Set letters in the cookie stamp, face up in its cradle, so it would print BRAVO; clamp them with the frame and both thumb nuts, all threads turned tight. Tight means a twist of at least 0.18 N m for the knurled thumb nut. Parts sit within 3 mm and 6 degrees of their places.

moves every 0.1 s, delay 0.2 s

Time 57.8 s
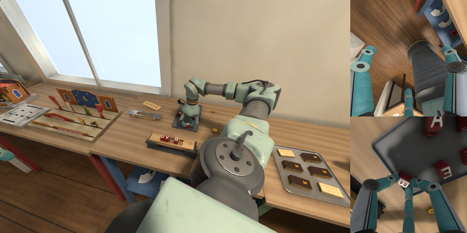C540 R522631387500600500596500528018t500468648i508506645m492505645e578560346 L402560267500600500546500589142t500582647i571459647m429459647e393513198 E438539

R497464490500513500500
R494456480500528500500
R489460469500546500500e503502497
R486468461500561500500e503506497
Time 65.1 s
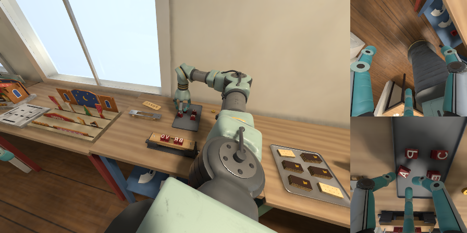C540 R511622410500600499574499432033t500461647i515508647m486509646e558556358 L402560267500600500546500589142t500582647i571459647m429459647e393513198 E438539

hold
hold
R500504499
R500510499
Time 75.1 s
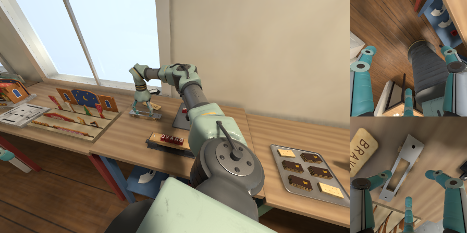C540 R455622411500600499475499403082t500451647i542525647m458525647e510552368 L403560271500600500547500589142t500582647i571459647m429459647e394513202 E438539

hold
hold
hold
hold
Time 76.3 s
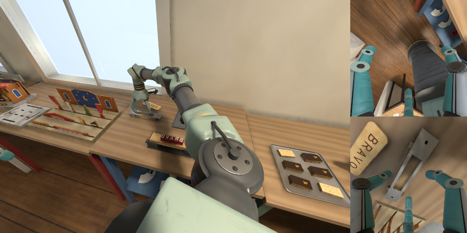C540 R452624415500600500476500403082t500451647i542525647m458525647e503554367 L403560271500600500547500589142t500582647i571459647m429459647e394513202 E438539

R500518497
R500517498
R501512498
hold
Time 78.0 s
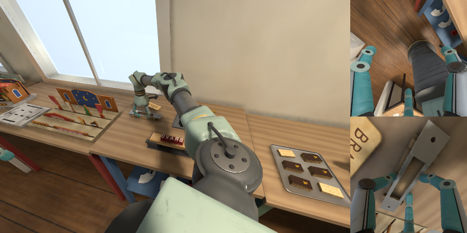C540 R451633415500600500476500403053t500463647i527518646m472518645e501559366 L403560271500600500547500589142t500582647i571459647m429459647e394513202 E438539

R505468492t500514497i495490498m505490498
R512458483
R522459469
R531467457t500514496i496490497m504489497
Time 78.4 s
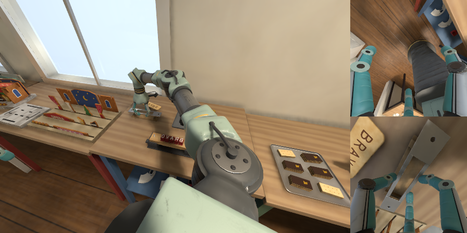C540 R452628414500600500476500403050t500463647i526518645m474518645e502557366 L403560271500600500547500589142t500582647i571459647m429459647e394513202 E438539

R539477447
R543484440499501500500i492493497m509493497
R545487436
R546488434499501500500
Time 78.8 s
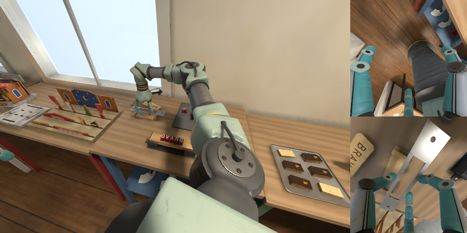C540 R461618403500600501476501403050t500462647i525517645m474517645e520550369 L404560271500600500547500589142t500582647i571459647m429459647e394513202 E438539

R546488434i494491497m505492497
R547489434500501500500
R547490435
R547492435
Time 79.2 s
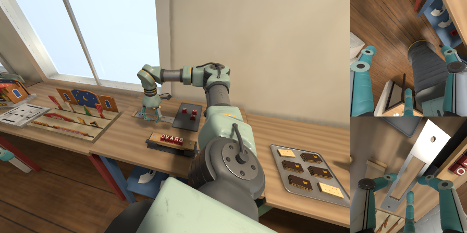C540 R474615384500600501475500403048t500463647i523518645m478518645e541551367 L403560271500600500547500589142t500582647i571459647m429459647e394513202 E438539

R545496437499501500500
R541502442
R534507451
R527509462
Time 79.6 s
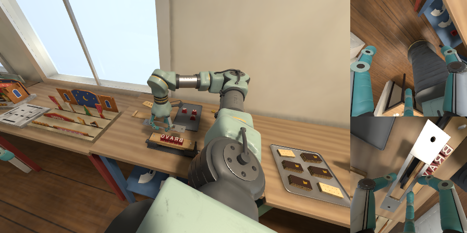C540 R487613361499600501474501403048t500463647i523518645m477518645e556555359 L402559267500600500546500589142t500582647i571459647m429459647e393513198 E438539

R519508473
R511505484
hold
hold
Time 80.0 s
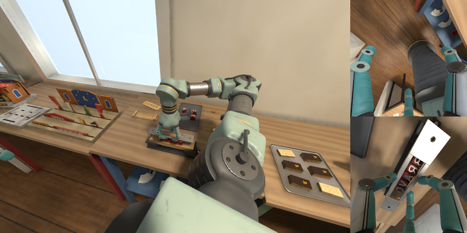C540 R495616350500600500474500404048t500463647i523518645m477518645e565558355 L402559267500600500546500589142t500582647i571459647m429459647e393513198 E438539

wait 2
R500499499
R500501499501500499500
R500504499501500498500
R500505499
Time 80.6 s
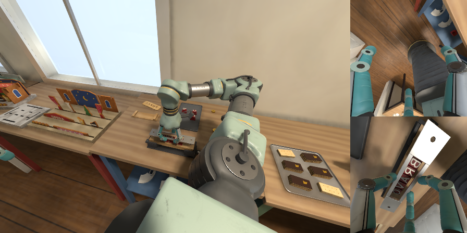C540 R495617349500600500474500403048t500463647i523518645m477518645e566558354 L402560267500600500546500589142t500582647i571459647m429459647e393513198 E438539

R500505498501500499500
R500505499
R500505498
R500505499
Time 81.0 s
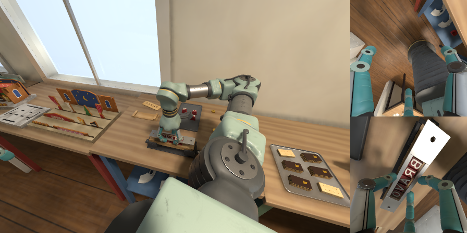C540 R495619349502600501474501404048t500463647i523518645m477518645e565558355 L402560267500600500546500589142t500582647i571459647m429459647e393513198 E438539

R500505499
R500505499
R500505499
R501505498
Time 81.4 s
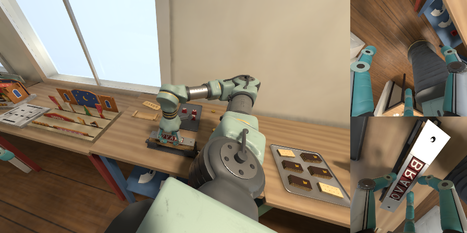C540 R495621349501600501474501403047t500463647i523518645m478518645e564558355 L402559267500600500546500589142t500582647i571459647m429459647e393513198 E438539

R501504498
R501503498
hold
hold
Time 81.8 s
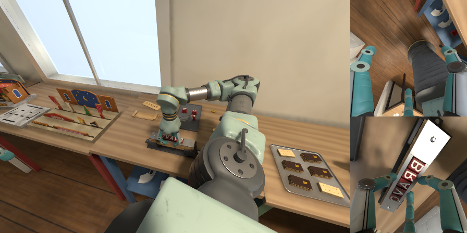C540 R495623349501600501474501403047t500463647i523518645m478518644e564558355 L402559267500600500546500589142t500582647i571459647m429459647e393513198 E438539

R500498499
hold
hold
R501498499
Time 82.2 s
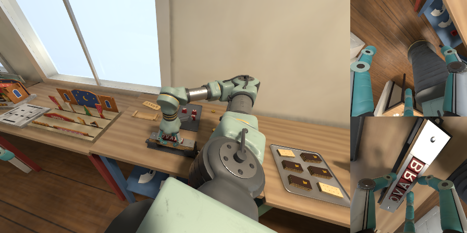C540 R495623349501600501474501403047t500463647i523517645m478517644e564558355 L402560267500600500546500589142t500582647i571459647m429459647e393513198 E438539

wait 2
Rt500512497i495494498m505494498
Rt500505499i498497499m502497499
Rt500499500i501500500m499500500
Rt500498500i502501500m498501500
Rt500497500i503501500m497501500
Rt500497500i504502500m496502500
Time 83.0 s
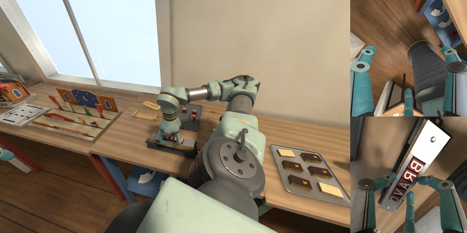C540 R495623349501600501474501403049t500461647i523518645m478518644e565558355 L402559267500600500546500589142t500582647i571459647m429459647e393513198 E438539

R500499499t500494500i510504501m490504501
Rt500497500i510503502m489503502
Rt500499500i509502502m490502502
hold
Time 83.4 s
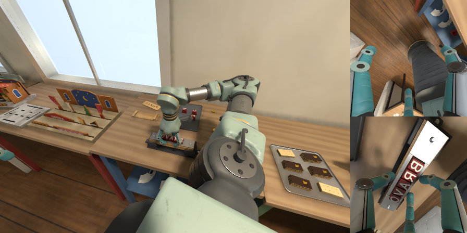C540 R495623349501600501474501403058t500457647i528520645m473520644e565558355 L402559267500600500546500589142t500582647i571459647m429459647e393513198 E438539

Ri503500500
R501493498
R501486498500501501500m499500500
R501480498
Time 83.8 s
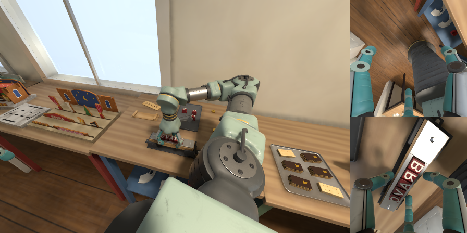C540 R495623349501600501474501403071t500456647i537522647m463522646e564558355 L402559267500600500546500589142t500582647i571459647m429459647e393513198 E438539

R501479499499500501500
R500483499
hold
hold
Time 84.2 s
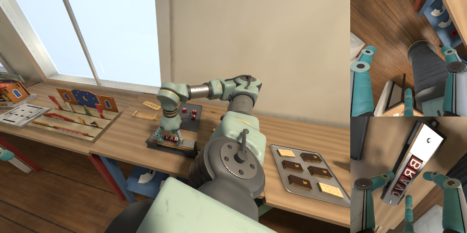C540 R495618349501600501473501404071t500456647i537522646m463522646e565558355 L402559267500600500546500589142t500582647i571459647m429459647e393513198 E438539

hold
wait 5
R507494503t500507500i495496500m505496500
R516491507500497500500t500513500i490494500m510494500
R531492515500483501500t500513499i490494500m510494500
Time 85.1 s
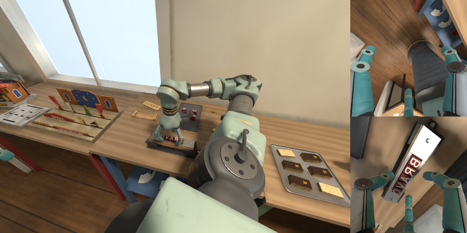C540 R495616349501600500474500404071t500456647i537522646m463522646e565558355 L402559267500600500546500589142t500582647i571459647m429459647e393513198 E438539

R544497520500466501500t500506499i490494500m510494500
R552502523500449500500t500506500i496498500m504498500
R554505524501439500500t500501500i499499500
R552505523501432500500t500504499i496498498m504498498
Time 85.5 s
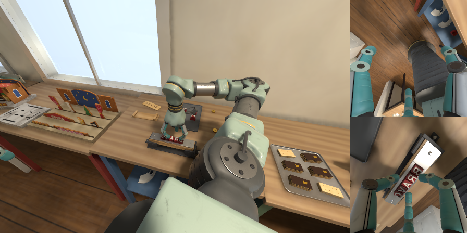C540 R503615356500600500486500401047t500469646i527516647m473516647e574560353 L403560271500600500547500589142t500582647i571459647m429459647e394513202 E438539

R550505522501428500500t500502500i498499500m502499500
R547505521501426500500t500504499i496498499m504498499e528484472
R546505521501425500500t500507498i492495497m508495497e524481474
R545505520501425500500t500499501i501500501m499500501e521482476
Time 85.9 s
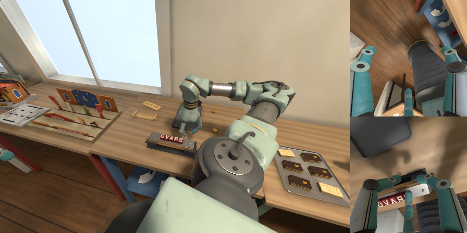C540 R517617360500600500549500413039t500473646i523514646m477514646e585558340 L402559267500600500546500589142t500582647i571459647m429459647e393513198 E438539

R545505520500424500500t500497501e516480480
R545505520500424500500e512481483
R546506521500424500500e511482484
R548508521501425500500e509481485
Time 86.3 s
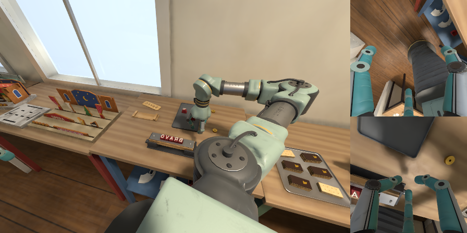C539 R533618370499600500596501472035t500474646i522512646m478512646e594551335 L403559271500600500547500588142t500582647i571459647m429459647e393512203 E438539

R549509522501426500500e506483489
R548513521501432500500e504487492
R545515520500441500500e501492497
R537516516500455500500e500496499
